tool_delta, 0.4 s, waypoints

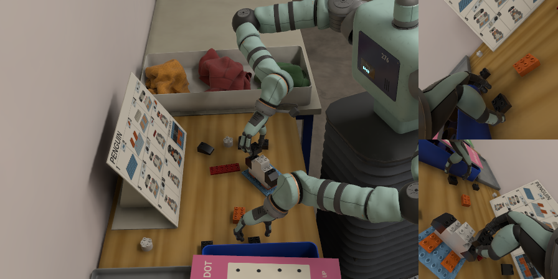R 67 969 1092, 0 100 0, -82 0 -58, 26, tips 12 18 104, 19 57 106, 5 56 105. L 48 1036 821, 0 100 0, 100 0 9, 55, tips 13 -5 104, 20 -73 105, 6 -73 105. Base. Camera 1083, -4 65 76, 100 7 0

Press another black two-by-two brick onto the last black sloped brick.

R501499514500500500485t502525492i499488496m500487495 L500500515500500500491t500495500i500505500m500505500 B500500500
